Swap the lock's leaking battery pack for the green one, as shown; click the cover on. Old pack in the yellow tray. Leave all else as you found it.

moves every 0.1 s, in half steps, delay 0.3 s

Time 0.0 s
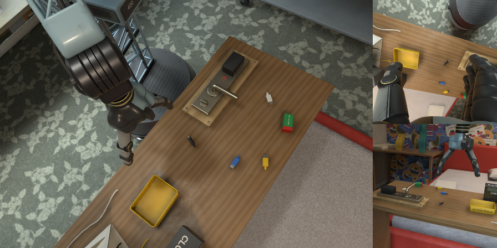C566 R453657316500600500542500591152t500408676i530590678m500590678r470590678e407517395

hold
R505502507t500503500i500497500m500497500r500497500
R514504517500502500500t500507500i500493500m500493500r500493500
R527506531500508500500t500510500i500490500m500490500r500490500
R538510544500516500500t500510499i500490499m500490499r500490499
R551512557500530500500t500509499i500490499m500490499r500490499
R561514572500546500500t500507500i500490500m500490500r500490500
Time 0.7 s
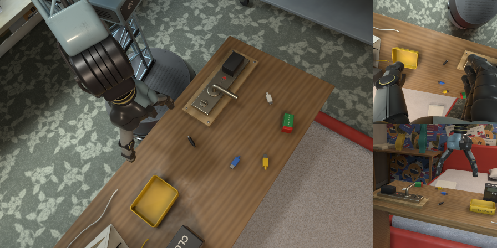C566 R455658318500600500543500590148t500413677i530584679m500584679r470584679e408516395

R569514581500556500500t500506500i500490500m500490500r500490500
R574516586500562500500t500507500i500490500m500490500r500490500
R575516587500564500500t500507500i500489500m500489500r500489500
R575518587500564500500t500508499i500489500m500489500r500489500
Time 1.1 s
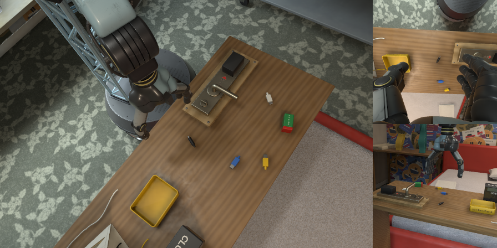C566 R466661331500600500565500576124t500423676i530571678m500571678r470571678e415514400

R574518586500564500500t500509499i500489500m500489500r500489500
R574518586501564498500t500509500i500495500m500495500r500495500
R574518586503562499500t500509500i500495500m500495500r500495500
R572518585501560498500t500510500
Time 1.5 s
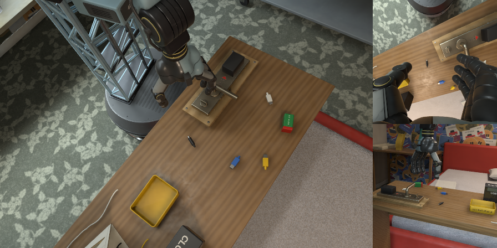C566 R481664349500600499592501540102t500432676i530558678m500558678r470558678e426511407

R571518582500560500500t500501500i500498500m500498500r500498500
R569518581500560500500t500507500i500494500m500494500r500494500
R569520579501558498500t500501500i500499500m500499500r500499500
R565524577501556498500t500504500
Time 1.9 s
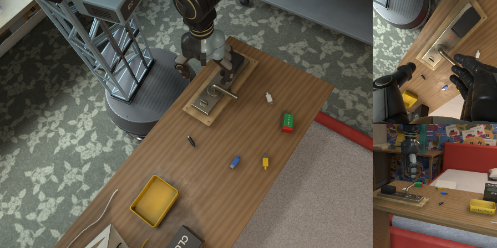C566 R496668367500600499600500495086t500442676i530552678m500552678r470552678e437510414

R561526572500552500500i500502500m500502500r500502500
R552530563500540500500t500503500i500501500m500501500r500501500
R542530548501526498500
R525528530501514498500
